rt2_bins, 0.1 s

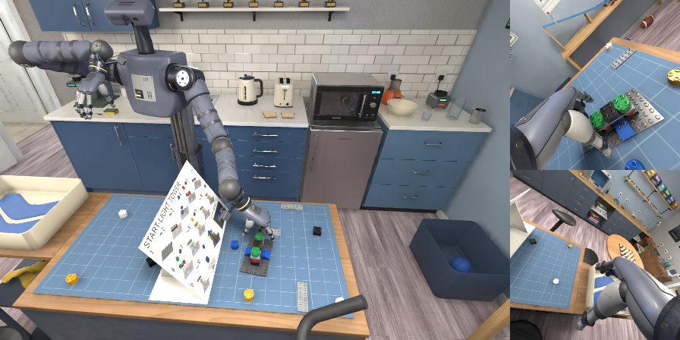R 373 11 447, 0 0 -100, 100 0 0, 96, tips 15 -12 123, 21 106 124, 4 106 125, -13 107 122, -28 104 102. L 442 689 82, 0 0 -100, 13 -99 0, 67, tips 15 9 123, 15 -102 125, 7 -43 74, -10 -40 66, -21 -39 60. Base. Camera 1028 909 819, -76 -30 -57, -36 93 -1

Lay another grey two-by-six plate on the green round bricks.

0 128 128 128 128 128 128 0 128 128 128 128 128 128 128 128 128 128 128 128 128 128 128 125 129 134 128 129 124 122 128 127 128 128 131 126 128 128 128 128 128 128 128 128 128 128 128 128
